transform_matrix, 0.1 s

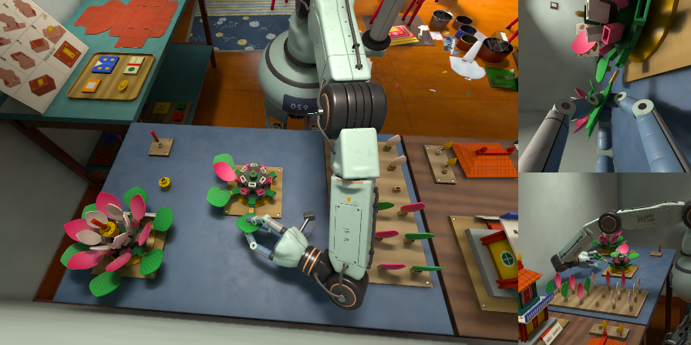R 491 -142 63, -51 -85 -15, 40 -8 -91, 1, tips 0 -9 147, 6 4 146, -7 5 145. Base. Camera 687 -99 652, -50 -5 -86, -7 100 -1
matrix: -0.762 0.401 -0.508 0.491 0.524 -0.079 -0.848 -0.142 -0.380 -0.913 -0.150 0.063; gripper: 0.001; thumb: 0.000 -0.009 0.147; index: 0.006 0.004 0.146; middle: -0.007 0.005 0.145
base: 0.000 0.000 0.000

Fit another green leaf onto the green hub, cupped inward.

matrix: -0.763 0.392 -0.513 0.489 0.520 -0.099 -0.849 -0.143 -0.384 -0.915 -0.128 0.062; gripper: 0.000; thumb: 0.000 0.002 0.141; index: 0.002 -0.004 0.142; middle: -0.004 -0.002 0.142
